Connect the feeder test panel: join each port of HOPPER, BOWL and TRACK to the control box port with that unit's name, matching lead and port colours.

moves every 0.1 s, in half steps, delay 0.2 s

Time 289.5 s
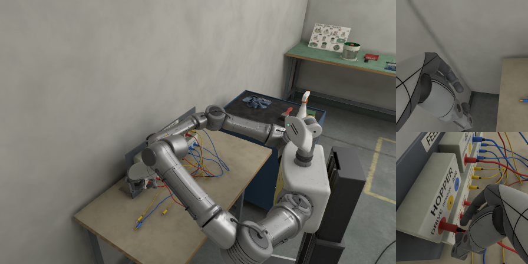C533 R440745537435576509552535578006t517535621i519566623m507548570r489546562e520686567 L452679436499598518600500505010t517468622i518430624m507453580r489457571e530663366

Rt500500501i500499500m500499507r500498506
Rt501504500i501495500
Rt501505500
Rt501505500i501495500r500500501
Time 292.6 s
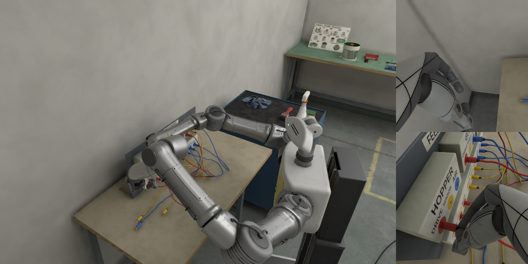C533 R440745537436576509552534578000t518542622i519558623m507549568r489546561e520686567 L452679436499598518600500505010t517468622i518430624m507453580r489457571e530663367

Rt498490501i498511501m499499506r500499506
Rt498490502i498511502r500499505
Rt499496501i499504501m500500502r500499504
hold
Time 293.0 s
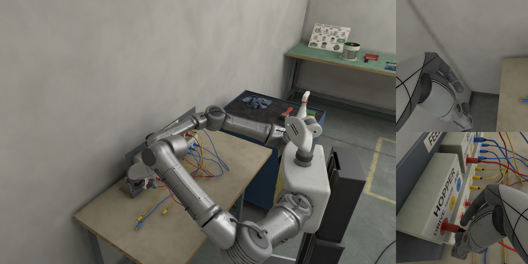C533 R439745538435576509552535578007t517534622i518568624m507547576r489545568e520686567 L452679436499598518600500505010t517468622i518430624m507453580r489457571e530663367

Ri500498500m500500502
Rm500500502
R504498500m500500503
R506492498
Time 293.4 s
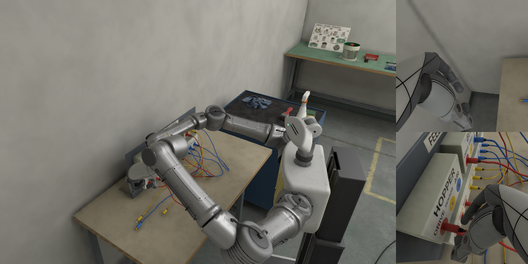C533 R439745538435576509552535578010t517532622i518570624m507547578r489544571e520686567 L452679435499598518600500505010t517468622i518430624m507453580r489457571e530663366

R510484496
R516476494502496500500
R520472493502488498500
R522472491504478498500
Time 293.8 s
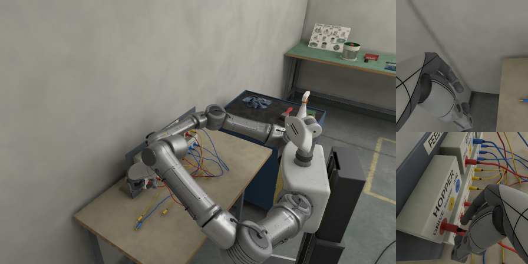C533 R440743537435576509551534579010t517532622i518570624m507546580r489544571e521685567 L452679436499598518600500505010t517468622i518430624m507453580r489457571e530663366

R522476491506470498500
R522488491508466496500
R522500491508464496500
R526516487508462498500
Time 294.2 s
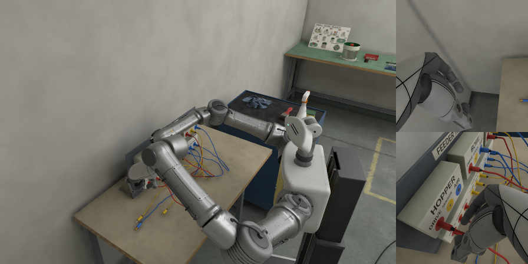C533 R444738534435576501537531588010t517532622i518570624m507546580r489544571e523680571 L452679436499598518600500505010t517468622i518430624m507453580r489457571e530663366

R529528483506462500500
R529536483508464500500
R527538481508464500500
R527540481508462498500
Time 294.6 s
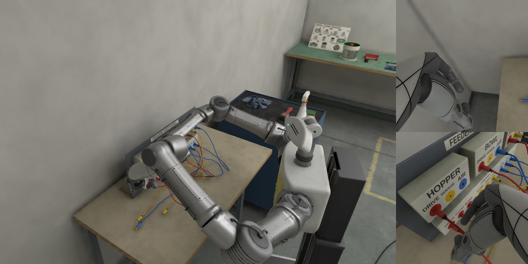C533 R449742530438577487511525596010t517532622i518570624m507546580r489544571e525679577 L452679436499598518600500505010t517468622i518430624m507453580r489457571e530663366

R529540481508462498500
R529538481508462500500
R527538483508462500500
R524540487508464500500
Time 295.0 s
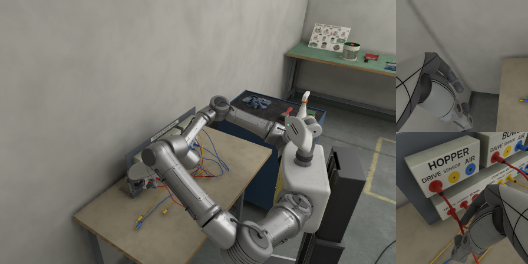C533 R455751525443579476484518597010t517532622i518570624m507546580r489544571e527680582 L452679436499598518600500505010t517468622i518430624m507453580r489457571e530663366

R520542487506464502500
R514544490506462504500
R512548496506462504500
R510548498506464504500
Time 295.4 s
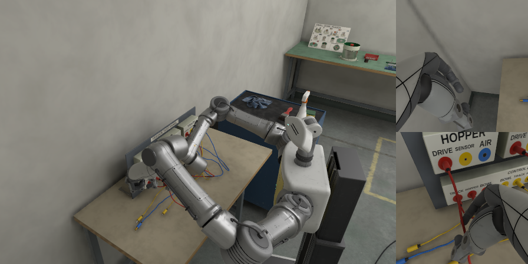C533 R459761521450580466458512590010t517532622i518570624m507546580r489544571e527683586 L452679436499598518600500505010t517468622i518430624m507453580r489457571e530663366

R508550498506464506500
R508550498506462506500
R508548498506462506500
R506546498506464506500
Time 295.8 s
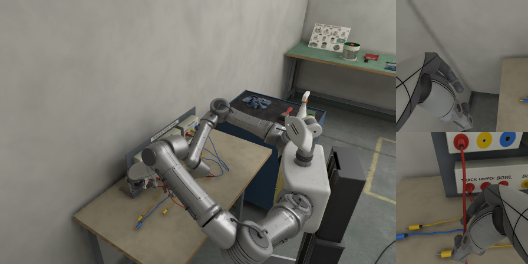C533 R461772520458580457434506575010t517532622i518570624m507546580r489544571e529689591 L452679436499598518600500505010t517468622i518430624m507453580r489457571e530663366

R506542498506468504500
R506532500504476504500
R504520500502484502500
R504510500
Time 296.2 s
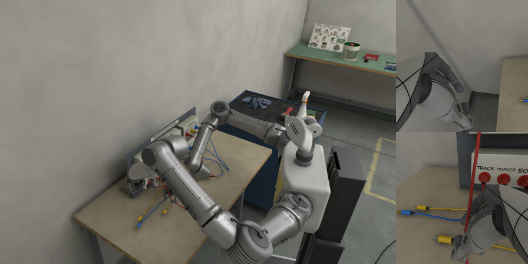C533 R462782519467581451417501556010t517532622i518570624m507546580r489544571e530694595 L452679436499598518600500505010t517468622i518430624m507453580r489457571e530663366

R502500502500498502500
hold
R502498502500500500500
hold
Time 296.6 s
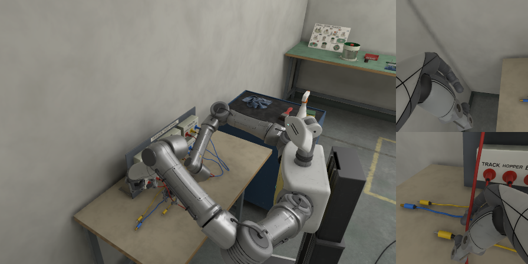C533 R463784519469581450415499552010t517532622i518570624m507546580r489544571e530696596 L452679436499598518600500505010t517468622i518430624m507453580r489457571e530663366

hold
R498502494
R492508486500498500500e489504482
R485516478e483512473
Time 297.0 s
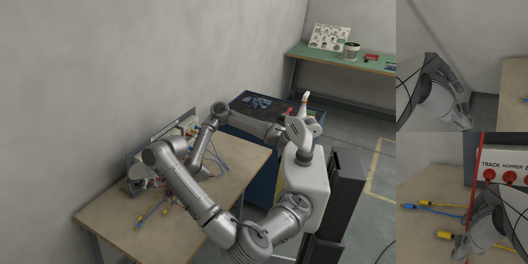C533 R463784519469581450415500552010t517532622i518570624m507546580r489544571e530696596 L452679436499598518600500505010t517468622i518430624m507453580r489457571e530663366

R479520469498498500500e479522467
R481522473498498500500
R489522482
R496522490
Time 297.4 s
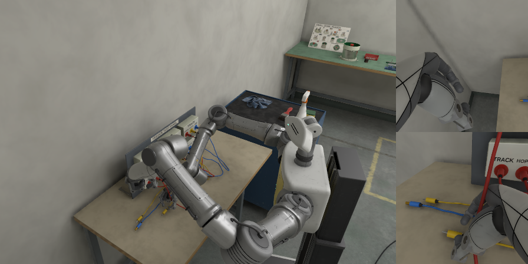C533 R459788513470581449414500551010t517532622i518570624m507546580r489544571e527698591 L452679436499598518600500505010t517468622i518430624m507453580r489457571e530663366

R500520498
R502514502
R502508500
R504504500500498500500
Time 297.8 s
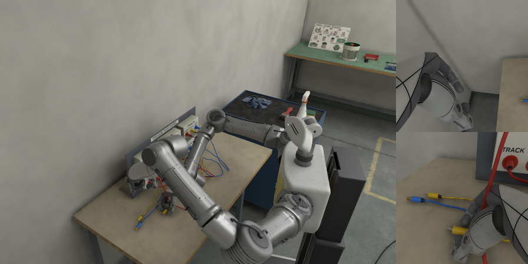C533 R457793511471581449414500550010t517532622i518570624m507546580r489544571e525703588 L452679436499598518600500505010t517468622i518430624m507453580r489457571e530663366

hold
R502502500500500500500
hold
Rt500502500i500498500
Rt501505500i501495500
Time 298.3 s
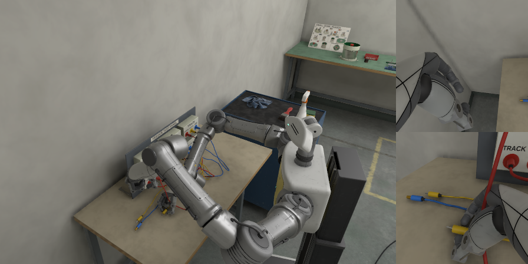C533 R457793511471581449413500550010t517532622i518569624m507546580r489544571e525704588 L452679436499598518600500505010t517468622i518430624m507453580r489457571e530663366

hold
R504502500t501505500i501495500
Rt501504500i500495500
Rt501504500i500495500
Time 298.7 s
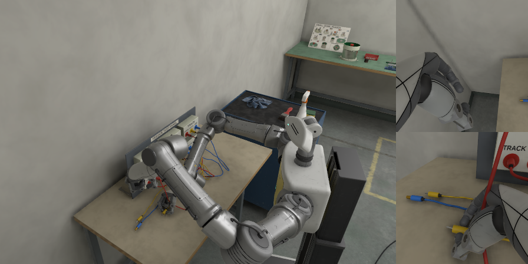C533 R457793511471581449413500550004t517536622i519565624m507546580r489544571e525704588 L452679436499598518600500505010t517468622i518430624m507453580r489457571e530663366

Rt500503499i500496498
Rt501508497i502491496m500500497r500500498
Rt501513495i502487493r500500497
Rt501513496i502487494m500500496r500500497
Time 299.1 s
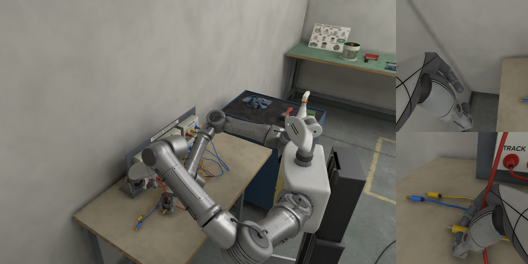C533 R457793511471581449413500550001t518537622i519563624m507546580r489544571e525704588 L452679436499598518600500505010t517468622i518430624m507453580r489457571e530663366

Rt501513496m500500497r500500497
Rt501513496m500500497r500500497
Rt501513496m500500497r500500497
R502496502t501513496m500500497r500501497
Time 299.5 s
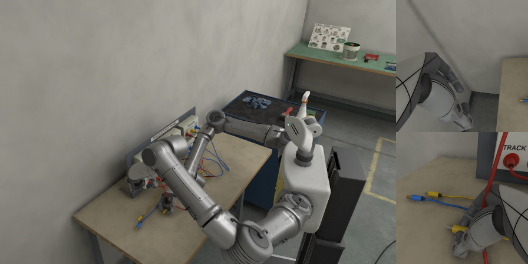C533 R457793511471581449413500550000t518538622i519562623m507547575r489544567e525704588 L452679436499598518600500505010t517468622i518430624m507453580r489457571e530663366

R504490502t501513496m500500497r500501497
R504474500t501511496i502489495m500500497r500501497
R508456498500504500500t500507498i501492497m500500497r500501497
R518438495500512500500t500506498i501494497m500501497
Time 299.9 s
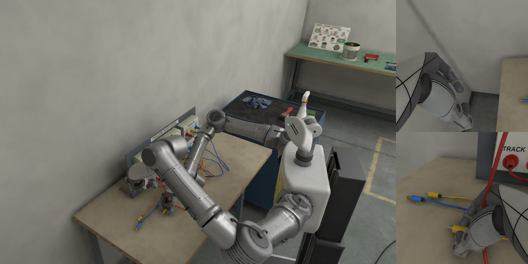C533 R457792511471581449413500550000t518539622i519563624m507547572r489545563e525703588 L452679436499598518600500505010t517468622i518430624m507453580r489457571e530663366

R528426489500520500500t500506498i501493497r499501499e498452484
R541418481500528498500t501508497i502492496m500502499e495444470
R549412473500534498500t501509497i502490496m500501499
R553408472500538498500t501510496i502489495
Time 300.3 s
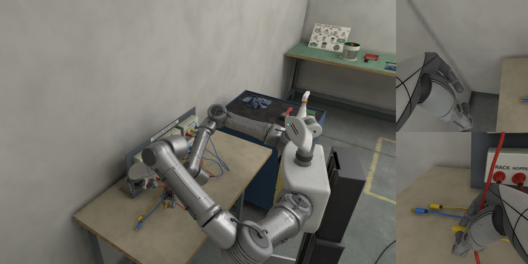C533 R461779509465581452419500559001t518538622i519563624m507548568r489546560e526695588 L452679436499598518600500505010t517468622i518430624m507453580r489457571e530663366

R553408474500538498500t501511496i502488494
R553410474500538496500t501513495i502487493
R553410474502538496500t501513495
R553410474502538498500t501513495
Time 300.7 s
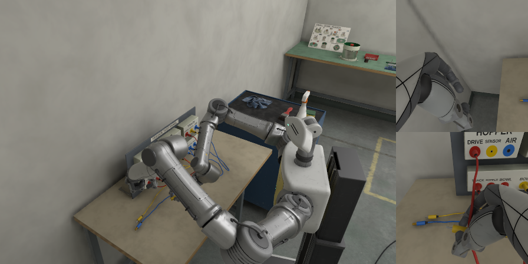C533 R471760504455581463438502578001t518538622i519562624m507548568r488546560e525683579 L452679435499598518600500505010t517468622i518430624m507453580r489457571e530663367

R551414479500538498500t501513495
R542432503500540498500t501513495e507454456
R531452531500540498500t501513495e517446474
R520474565500538498500t501513495e524448499
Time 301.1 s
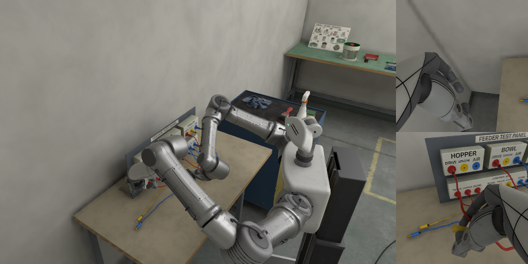C533 R481742500448582476462503593001t518539622i519562624m507548568r488546560e525672567 L452679435499598518600500505010t517468622i518430624m507453580r489457571e530663367

R513490590498538498500t501513495e527458523
R509500604498540498500t501513495
R507504606500540498500t501513496e521488545
R507506606500540498500t501513496e523484541
